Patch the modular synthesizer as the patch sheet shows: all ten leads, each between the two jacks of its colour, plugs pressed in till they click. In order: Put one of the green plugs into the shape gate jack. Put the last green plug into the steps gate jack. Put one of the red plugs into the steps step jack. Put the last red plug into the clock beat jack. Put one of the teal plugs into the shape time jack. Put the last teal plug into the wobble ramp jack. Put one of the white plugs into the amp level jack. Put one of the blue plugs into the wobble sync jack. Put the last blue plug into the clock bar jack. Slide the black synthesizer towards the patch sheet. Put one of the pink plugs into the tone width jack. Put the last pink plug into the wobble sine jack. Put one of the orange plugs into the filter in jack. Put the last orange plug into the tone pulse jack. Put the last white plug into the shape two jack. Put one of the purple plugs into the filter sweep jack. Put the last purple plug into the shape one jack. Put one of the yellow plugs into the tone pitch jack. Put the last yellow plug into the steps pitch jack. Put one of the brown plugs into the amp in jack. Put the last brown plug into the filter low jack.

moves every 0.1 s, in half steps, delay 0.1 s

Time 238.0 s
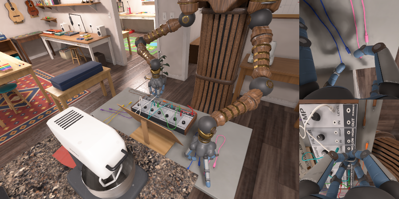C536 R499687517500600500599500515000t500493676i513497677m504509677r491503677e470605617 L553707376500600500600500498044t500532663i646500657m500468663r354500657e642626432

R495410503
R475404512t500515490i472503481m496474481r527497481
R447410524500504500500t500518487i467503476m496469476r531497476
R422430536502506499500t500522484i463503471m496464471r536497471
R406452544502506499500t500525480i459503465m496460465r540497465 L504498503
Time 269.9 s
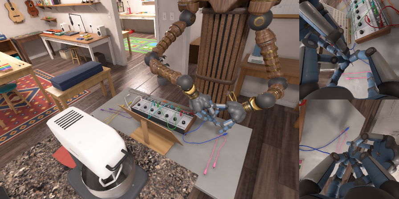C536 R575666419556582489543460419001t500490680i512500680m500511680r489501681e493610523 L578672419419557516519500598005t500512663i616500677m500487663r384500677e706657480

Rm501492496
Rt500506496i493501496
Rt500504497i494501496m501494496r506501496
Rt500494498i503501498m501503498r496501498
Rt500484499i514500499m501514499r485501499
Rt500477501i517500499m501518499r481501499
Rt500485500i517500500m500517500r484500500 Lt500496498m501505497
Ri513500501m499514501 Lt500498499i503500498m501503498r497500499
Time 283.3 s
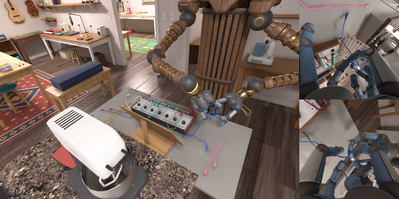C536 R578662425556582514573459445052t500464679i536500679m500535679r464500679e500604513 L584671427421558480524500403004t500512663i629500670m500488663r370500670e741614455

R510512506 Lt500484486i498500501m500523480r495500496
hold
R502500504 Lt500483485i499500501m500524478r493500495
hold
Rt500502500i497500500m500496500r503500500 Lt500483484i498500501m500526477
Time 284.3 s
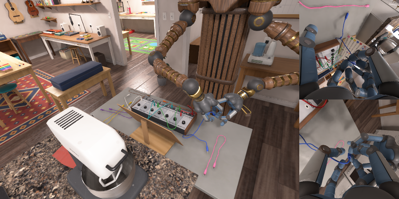C536 R580665426556582514573459445038t500471679i529500679m500528679r470500679e500606513 L584671427421557480524500403004t500512663i624500673m500488663r374500673e742614456

Rt500506500i494500500m500494500r505500500 Lt500480481i498500501m500529472
Rt500505500i495500500m500494500r504500500
Rt500505500i494500499m500493499r505500500 Lt500479480i498500501m500530470r494500496
Rt500506500i494500499m500493499r505500500
Rt500505500i494500500m500493499r505500500 Lt500479479i497500501m500531469
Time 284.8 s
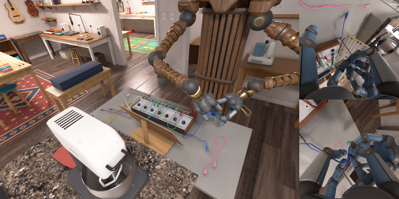C536 R580665426556581514573459445021t500479679i521500679m500520679r477500679e500606513 L584671427420557480524500403004t500512663i622500674m500488663r374500673e742614456

Rt500505500i495500500m500494500r505500500
Rt500506500i495500500m500494500r506500500 Lt500478478i498500501m500532467r495500497
Rt500506500i494500500m500494500r506500500
Rt500506500i494500500m500496500r506500500 Lt500477477i498500501m500533466r496500497
Rt500501500i494500500m500499499r506500500
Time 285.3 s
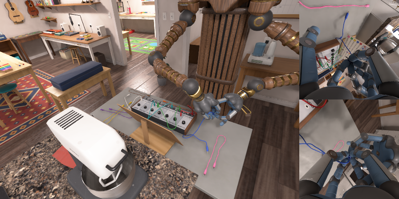C536 R580665426556581514573459445009t500486680i515500680m500514681r485500679e500606513 L584671427420557480524500403004t500512663i619500675m500488663r373500672e742614456

Rt500500499i499500499r506500499 Lt500476476i498500501m500534464r498500499
Rt500508496i489500494m500488494r509500495 Li498500501r502500501
Rt500521488i473500482m500471482r525500483
Rt500530480i459500468m500458468r538500469
Rt500532476i455500462m500455462r542500464 Li499500501r502500501
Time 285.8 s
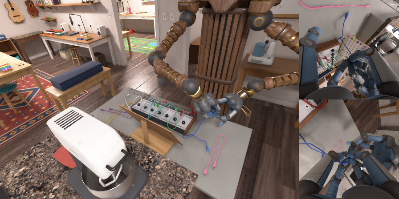C536 R580665426556582514573459445005t500488679i513500679m500513679r488500679e500606513 L584671427421558480524500403004t500512663i617500676m500488663r375500673e741614455

Ri456500463m500455463
Rt500531477 Lt500492492i493500502m500517486r501500500
Lt500509507m500488503r508500503
Lt500512507m500481511r508500503
Lt500514508r510500504
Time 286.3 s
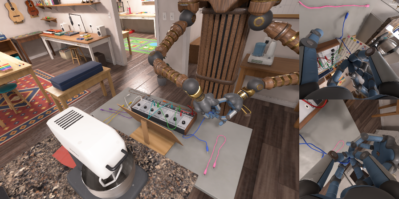C536 R580665426556582514573459445004t500489679i512500679m500513679r488500678e500606513 L584671427421558480524500403016t500517667i610500678m500482665r382500676e741614455

Lt500505504m500489508r508500503
Rt500526482i462500471m501461471r535499472 Lt500497501m500499504
Rt500523485i467500476m501466476r530499477 Lm500504503
Rr530499478 Lt500497501
Lt500502504m500501503
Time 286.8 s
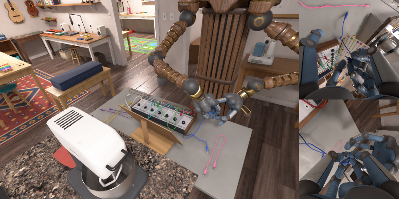C536 R580665426556582514573459445005t500488679i513500679m500513679r488500679e501606513 L583671427421558480524500403027t500519671i609500679m500473676r390500679e741614455

Lt500508508
Lm500499502
hold
hold
R479498499 L525496510t500499492i529500485m500497484r472500485
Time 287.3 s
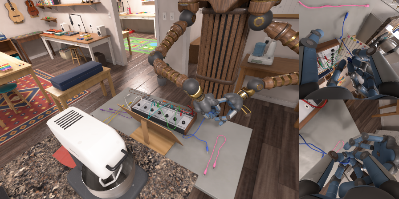C536 R580665426556582514573459445005t500488679i513500679m500513679r488500679e501606513 L583671427421558480524500403035t500527679i609500679m500472679r390500679e741614455

R456498493 L555492515t500505486i531500484m500496484e545464527
R441498489 L575488521i525500486e561446537
R435498490 L579490524i514500489r484500488e560436535
R447498502 L546496511506498499500i508500493e530458512
R463500516 L506504495513494496500t500501499e495488480
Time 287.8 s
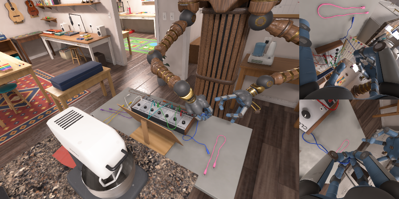C536 R566665424556582514573459445005t500488679i513500679m500513679r488500679e498604514 L600669430421558480526502403043t500532665i643500660m500469663r356500660e755603465

R459504529 L481514480524486490500t500500498e465512457
R448502539 L471518470531476487500t500499498e452524448
R455500536 L467520465536470482500e438532443
R470500526r531500477 L466520463539466480500
R487498515 L466522463539464479500
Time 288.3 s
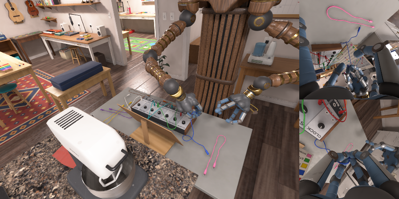C536 R555666431556582513573459445005t500488679i513500679m500513679r488500679e490606523 L593675422434573484549526416043t500531663i645500658m500469663r354500658e742609452

L465524461535462480500
R501498502 L465524461532460480500
Rm502466476 L465524461531458478500
L465524461529458477500
L466524463527456478500
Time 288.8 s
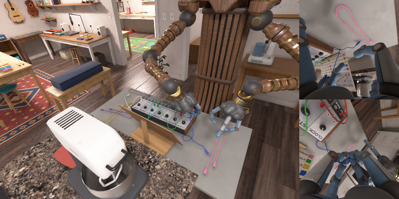C536 R555666431556582514573459445005t500488679i513500679m500513680r488500678e490606524 L585683410456589490581535453043t500531663i645500658m500469663r354500658e718617438

L466526463522454478500
L466528463520454477500
L466528463519454475500
L467530465516454474500e394496461
L468534467512452474500e395494467
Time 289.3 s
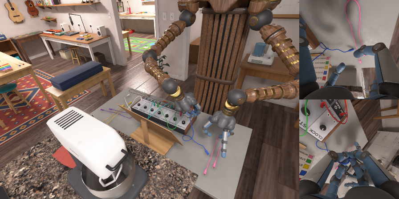C536 R555666431556582514573459445005t500488679i513500679m500513680r488500678e490606524 L576692400481598496598519500043t500531663i645500658m500469663r354500658e691619427

L471536469510452475500e397498477
L478542478507460479500e411504488
L487548487505468482500e429508497
L496544496502482490500e455510504
L498532501
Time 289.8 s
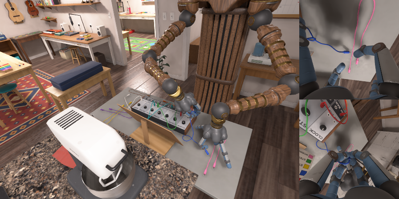C536 R555666431556582514573459445005t500488679i513500679m500513680r488500678e490606524 L572704394500600501594499534043t500531663i645500658m500469663r354500658e671621424

L501516502
hold
hold
hold
R502496504
R504494503 L499494503
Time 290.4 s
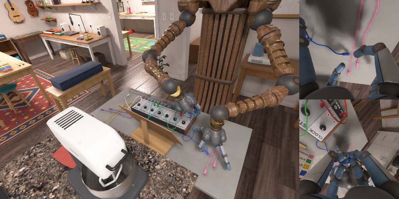C536 R555666432556582514573459445005t500488679i513500679m500513680r488500678e490606524 L572706394500600501594500534043t500531663i645500658m500469663r354500658e671622425

R506488504 L499490503
R510484506 L499486503
R514476506 L501484502
R519470506e498484492 L501484502
R524462508 L501482502
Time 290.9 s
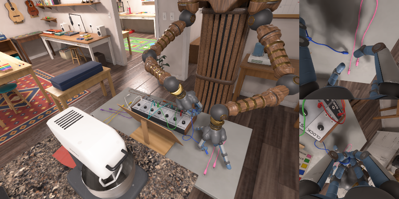C536 R558662432556582514573459445005t500488679i513500679m500513680r488500678e489604523 L572704394500600500594500534043t500531663i645500658m500469663r354500658e672621425

R529454508 L501482502
R534446510500500500500 L501484502
R538442510 L503484501
R544434512t501524484i465500473m502464474r533499475e502474481 L504484500
R548426512t501527481i461500469m501461470r536499471e501468479 L505484497
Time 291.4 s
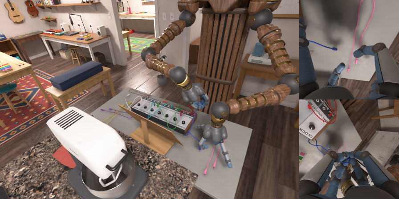C536 R567648434555582514573460445005t500488679i513500679m500513679r488500678e489598521 L572700394500600500594500534043t500531663i645500658m500469663r354500658e673619424

R552418514t501530479i458500465m501457466r540499467e505468478 L505486497
R558412514t501531477i456500463m502456464r541500465e509464473 L506486499
R566402516t501532476i458501464m503458465r542502464e513458467 L509486500
R572394518t501533476m504459466e515452463 L511486499
R572388518t500533475i458501464m501457463r542502464e520454463 L510488497
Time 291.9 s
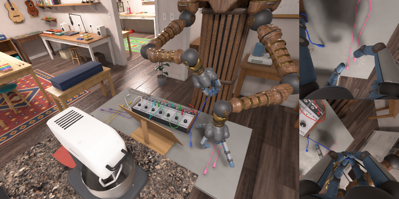C536 R582626437555582514573460445004t500487680i511499679m499511679r487498679e490588514 L574697392500600500594500534043t500531663i645500658m500469663r354500658e675618423

R568396515e522456464 L509490496
R563418514e523460466 L511490495
R555436513e522470471 L511490495
R546452511e520478477 L511490495
R536466509e516486483 L509490496
